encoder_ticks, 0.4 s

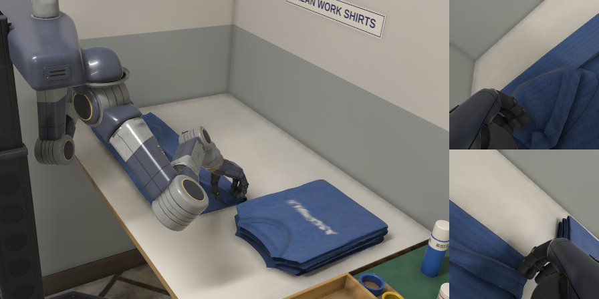R joints 70 59 -111 114 20 -63 61, 447 -201 837, 3 0 -100, 100 1 3, 37, tips 15 21 124, 21 73 126, 4 73 125, -12 73 122, -28 75 109. L joints 79 -15 -34 126 20 -86 -45, 345 314 846, 4 1 -100, -100 -1 -4, 37, tips 15 -21 124, 21 -73 125, 4 -73 125, -13 -73 122, -27 -75 109. Torso joints 578. Base. Camera -302 -1289 1692, 49 73 -47, 85 -53 7
2844,2723,781,3350,2277,1328,2738,37,15,21,124,21,73,126,4,73,125,-12,73,122,-28,75,109,2950,1879,1663,3480,2272,1074,1539,37,15,-21,124,21,-73,125,4,-73,125,-13,-73,122,-27,-75,109,578,0,0,2048

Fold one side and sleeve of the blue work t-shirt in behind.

2827,2758,817,3362,2343,1303,2728,37,15,20,124,21,73,126,4,74,125,-12,73,122,-27,75,109,2939,1939,1630,3491,2258,1018,1612,37,15,-21,124,21,-72,125,4,-73,125,-12,-74,122,-27,-75,109,577,0,0,2048
